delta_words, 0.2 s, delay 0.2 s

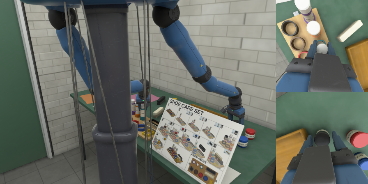R 611 641 1157, 22 97 11, 45 0 -89, 67. L 15 580 1294, -4 90 44, 100 0 9, 35. Base. Camera 680, -1 33 94, 100 3 0

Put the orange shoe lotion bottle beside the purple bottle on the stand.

R down 2 close 40 L down 1 near 1 tipaway 0 open 12 B500500500
